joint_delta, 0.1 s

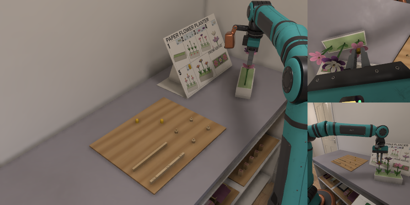R joints 29 10 86 0 84 -74, 675 -345 178, 0 0 -100, -70 72 0, 13. Camera -219 568 819, 73 -36 -58, -45 -89 -1

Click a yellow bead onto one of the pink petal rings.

R498501504500494502487
